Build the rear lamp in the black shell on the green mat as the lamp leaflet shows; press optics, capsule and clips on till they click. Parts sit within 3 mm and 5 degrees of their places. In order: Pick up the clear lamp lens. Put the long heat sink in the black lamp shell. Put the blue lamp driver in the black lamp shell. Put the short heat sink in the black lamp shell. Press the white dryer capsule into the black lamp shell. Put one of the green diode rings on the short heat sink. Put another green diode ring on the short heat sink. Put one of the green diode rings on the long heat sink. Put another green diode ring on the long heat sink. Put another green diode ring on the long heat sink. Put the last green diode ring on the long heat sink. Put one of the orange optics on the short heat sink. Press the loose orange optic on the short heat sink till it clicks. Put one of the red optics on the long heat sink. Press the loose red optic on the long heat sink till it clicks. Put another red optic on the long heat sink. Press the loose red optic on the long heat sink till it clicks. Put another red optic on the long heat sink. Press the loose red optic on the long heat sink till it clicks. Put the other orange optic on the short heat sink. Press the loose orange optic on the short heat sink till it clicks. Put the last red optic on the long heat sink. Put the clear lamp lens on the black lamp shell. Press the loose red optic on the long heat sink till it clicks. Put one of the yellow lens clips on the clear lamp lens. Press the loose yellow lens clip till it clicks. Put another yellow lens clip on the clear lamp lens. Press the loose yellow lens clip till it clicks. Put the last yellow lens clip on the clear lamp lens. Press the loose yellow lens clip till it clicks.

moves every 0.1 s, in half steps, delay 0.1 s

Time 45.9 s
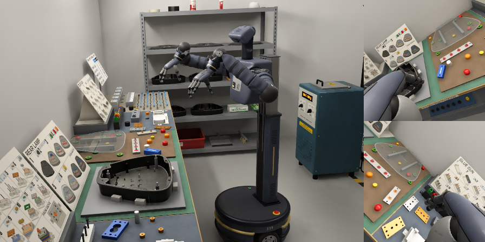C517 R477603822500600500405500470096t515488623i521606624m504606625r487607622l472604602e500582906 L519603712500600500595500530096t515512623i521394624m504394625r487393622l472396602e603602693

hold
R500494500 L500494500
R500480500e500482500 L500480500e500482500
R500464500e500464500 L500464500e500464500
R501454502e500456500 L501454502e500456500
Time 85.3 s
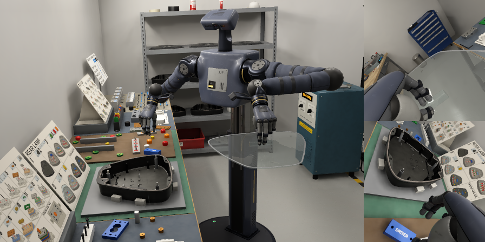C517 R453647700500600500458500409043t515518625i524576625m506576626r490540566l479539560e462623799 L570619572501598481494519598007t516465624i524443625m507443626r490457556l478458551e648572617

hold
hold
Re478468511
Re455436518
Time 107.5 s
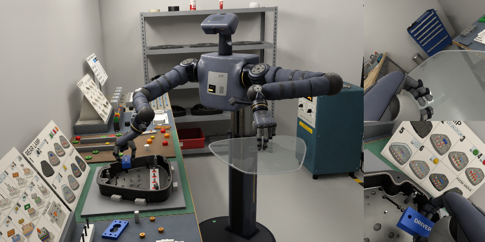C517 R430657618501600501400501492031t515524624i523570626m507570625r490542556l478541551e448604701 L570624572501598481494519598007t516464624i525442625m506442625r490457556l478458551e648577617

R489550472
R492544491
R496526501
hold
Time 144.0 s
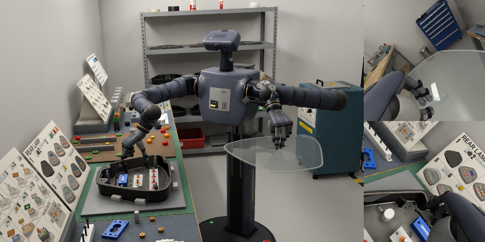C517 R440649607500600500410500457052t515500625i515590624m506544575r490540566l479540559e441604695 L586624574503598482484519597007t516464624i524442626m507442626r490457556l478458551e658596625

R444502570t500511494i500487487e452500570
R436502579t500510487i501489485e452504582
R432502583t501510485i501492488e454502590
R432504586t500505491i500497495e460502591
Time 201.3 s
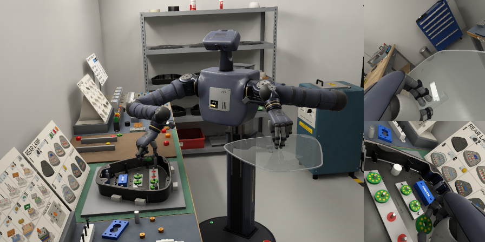C517 R456661630500600500419500442016t517525607i517567608m506545563r490543556l478542551e434622711 L586624574503598482484519597007t515465624i523443625m506443625r490457556l478458551e658596625

R513528475e516508476
R505520490
hold
hold
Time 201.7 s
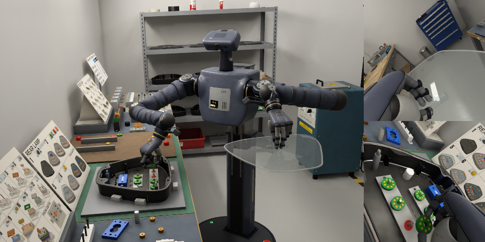C517 R459666624500600500419500442016t517525607i518567608m506545563r489543556l478542551e437623708 L586624574503598482484519597007t515465624i523443625m506443625r490457556l478458551e658596625

hold
R505512490
R511522482
R509522486
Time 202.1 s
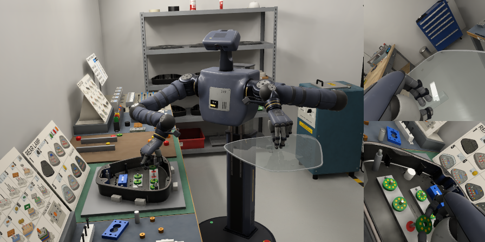C517 R460668623500600500418500442016t517525607i518567608m506545563r489543556l478542551e438624707 L586624574503598482484519597007t515465624i523443625m506443625r490457556l478458551e658596625

R503516495
R501514502
R500512503
R498514501 Lt502480493m500510495
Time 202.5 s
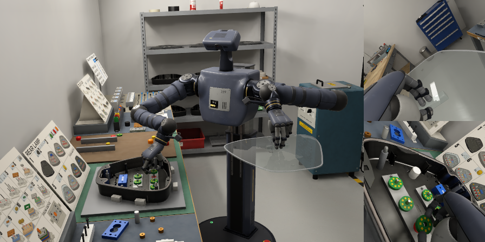C517 R461672622500600500418500442016t517525607i518567608m506545563r489543556l478542551e439626706 L586624574503598482484519597007t515465624i523443625m506443625r490457556l478458551e658596625

R498518501
R501520502
R501518502
R500510503
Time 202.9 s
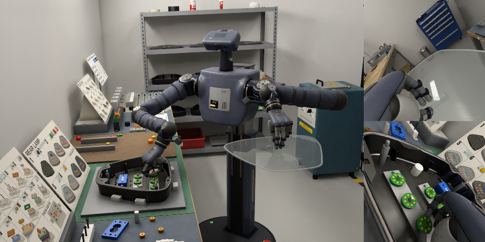C517 R461676622500600500418500442016t516525607i518567608m506545563r489543556l478542551e440628707 L586624574503598482484519597007t515465624i523443625m507443625r490457556l478458551e658596625

hold
hold
hold
Rt500503499i501495498
Rt501500500i500499500
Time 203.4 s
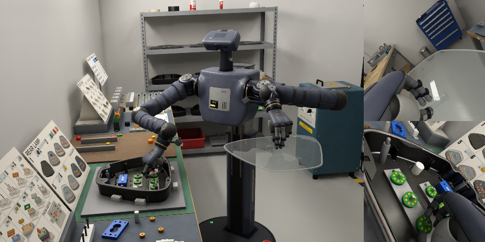C517 R461676622500600500418500442016t516525607i518567608m506545563r489543556l478542551e440628707 L586624574503598482484519597007t515465624i523443625m507443625r490457556l478458551e658596625

Rt500498500i500501500
Rt499497500i499503500
R500500500t499496500i500504499
Rt499494500i499507500m500499503r500499502l500499501
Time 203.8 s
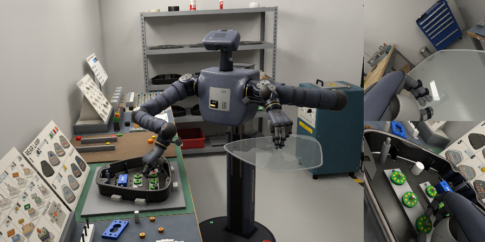C517 R461676622500600500418500442021t516522607i517570608m506545563r489543556l478542551e440628707 L586624574503598482484519597007t515465624i523443625m507443625r490457556l478458551e658596625

Ri499506500m500499506r501497503l501497503
Rm500500506r500498506l501498505
Rm500500506r500499504
Rm500500505l500500502
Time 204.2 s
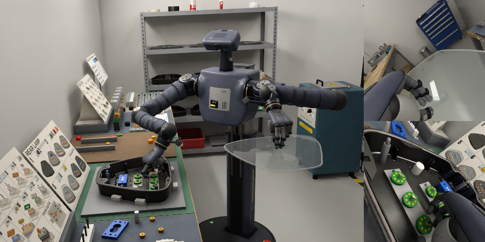C517 R461676622500600500418500442028t516517607i517576608m506544570r490540561l479539555e440628707 L586624574503598482484519597007t515465624i523443625m507443625r490457556l478458551e658596625

R498486501m500500504r500500502l500501503
R498464504r500500502
R493442517r500500502e482470507
R486432536m500500501r500500502l500500501e473462521
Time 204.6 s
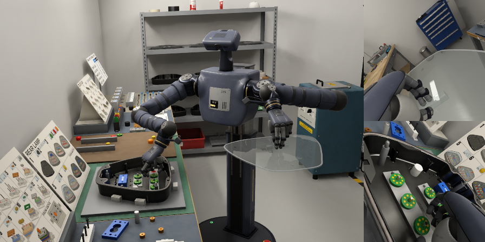C517 R461671622500600499419500442028t516517607i516576608m506544573r490540563l478540558e438625707 L586624574503598482484519597007t515465624i523443625m507443625r490457556l478458551e658596625

R475438559r500500502
R466458583502502499500r500500502
R460478598502504499500l501499501
R459492602
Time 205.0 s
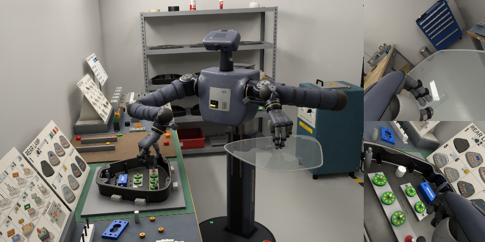C517 R455660636500600500418500443028t516517607i516576608m506544574r490540566l478540559e430621721 L586624574503598482484519597007t515465624i523443625m507443625r490457556l478458551e658596625

R459498602500504500500
R459500602e480480608
R459500602501504502500e485476614 Lt503480492i499509497
R459502602503504500500e493470614
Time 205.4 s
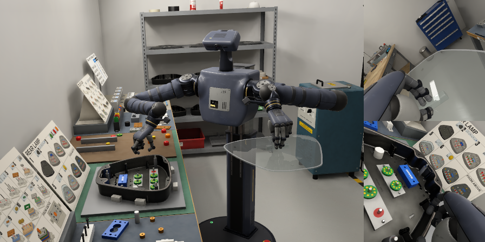C517 R446660658500600499417499445028t516517607i516576608m506544574r490540566l479539559e425617745 L586624574503598482484519597007t515465624i523443625m507443625r490457556l478458551e658596625

R459502602502504499500
R459502602500504500500
R459502602500504500500
R459504602500504500500
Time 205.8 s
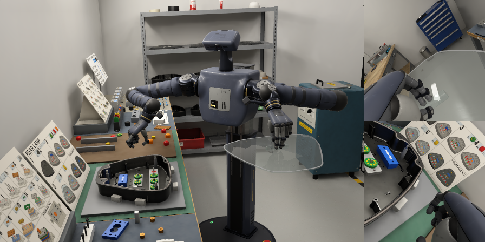C517 R435660683500600500415500448028t516517607i516576608m506544574r490540566l479539559e428609772 L586624574503598482484519597007t516464624i524442626m507443625r490457556l478458551e658596625

R457504603500506500500
R459504602
R459504602502504499500
R459504602502504499500
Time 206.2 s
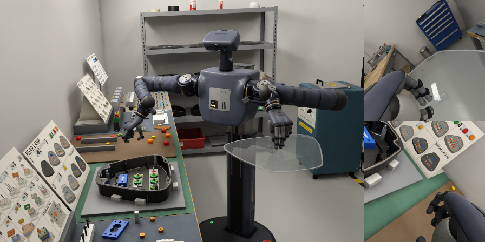C517 R427661702500600500413500450028t516517607i516576608m506544574r490540566l479539559e439595796 L586624574503598482484519597007t516464624i524442626m507443625r490457556l478458551e658596625

R457504603500504500500
R457504603500504500500e580440568
R459504602500506500500
R457504600
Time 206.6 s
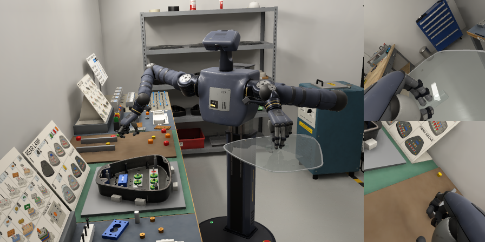C517 R418662724500600500412500453028t516517607i516576608m506544574r490540566l479539559e456582811 L586624574503598482484519597007t516464624i524442626m507443625r490457556l478458551e658596625

R457506600500504500500
R459506602500504500500
R459504602500504500500
R459504602500504500500
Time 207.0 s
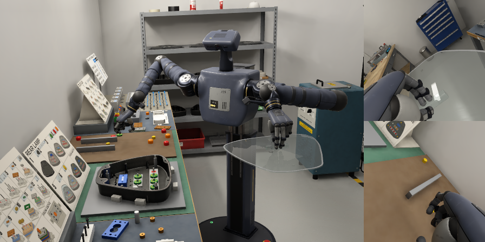C517 R408663748500600500410500456028t516517607i516576608m506544574r490540566l479539559e468571815 L586624574503598482484519597007t516464624i524442626m507443625r490457556l478458551e658596625

R459506602
R459506602500502500500
R461504595
R463504585
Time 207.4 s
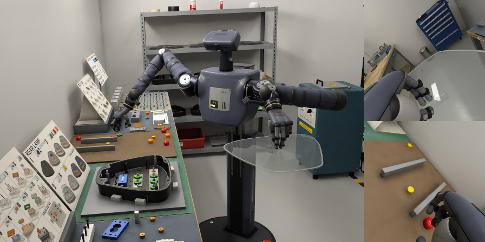C517 R400664768500600500409500457028t516517607i516576608m506544574r490540566l479539559e468559809 L586624574503598482484519597007t516464624i524442625m507443625r490457556l478458551e658596625

R468502573
R476502558
R486502539
R496502520
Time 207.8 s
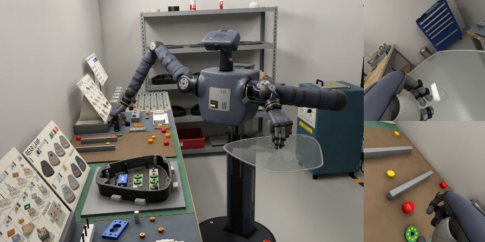C517 R394665782500600500410500457028t516517607i516576608m506544574r490540566l479539559e458551796 L585624574503598482484519597007t516464624i524442625m507443625r490457556l478458551e658596625

R500500506
Lt501481493
hold
hold
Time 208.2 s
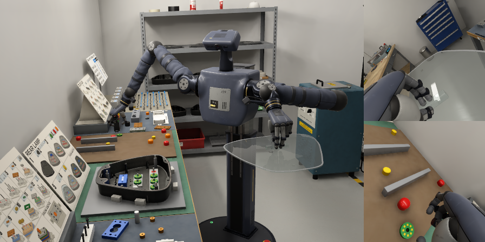C517 R394665783500600500410500457028t516517607i516576608m506544574r490540566l479539559e458551796 L586624574503598482484519597007t516464624i524442625m507443625r490457556l478458551e658596625

hold
R500502503
hold
hold
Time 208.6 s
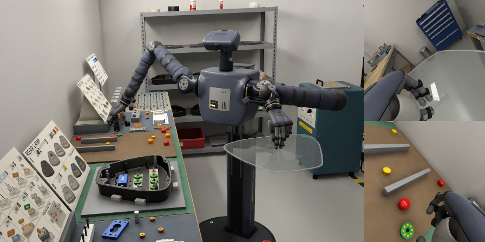C517 R394665783500600500410500457028t516517607i516576608m506544574r490540566l479539559e458551796 L586624574503598482484519597007t516465624i524442625m507443625r490457556l478458551e658596625

hold
R506522498
R509544495
R507560496
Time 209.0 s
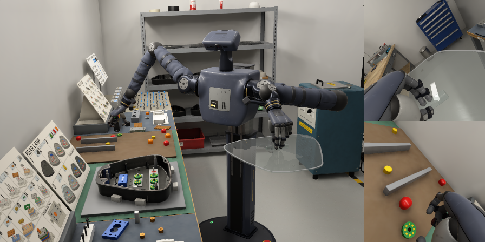C517 R395669782500600500410500457028t516517607i516576608m506544574r490540566l479539559e459556801 L586624574503598482484519597007t516465624i524442625m507443625r490457556l478458551e658596625

R501560502
R500552500
R500538497
R499518498
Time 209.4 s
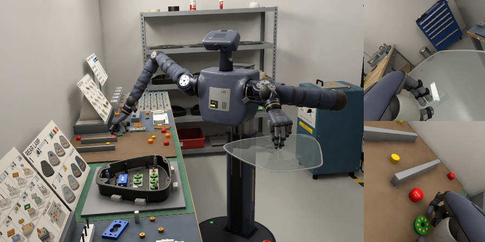C517 R395681782500600500410500457028t516517607i516576608m506544574r490540566l479539559e461569810 L585624574503598482484519597007t516465624i524442625m507443625r490457556l478458551e658596625

hold
R501502502
hold
hold
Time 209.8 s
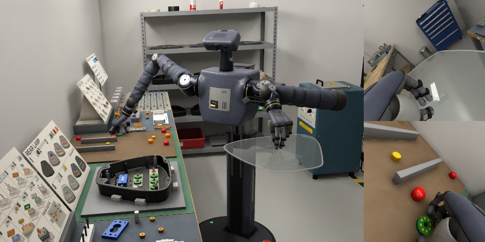C517 R395681782500600500410500457028t516517607i516576607m506544574r490540566l479539559e461570811 L586624574503598482484519597007t516465624i524442625m507443625r490457556l478458551e658596625

Rt501501500
hold
Rt501505500i500496501
hold
Rt500504500i500495500
Ri501495500
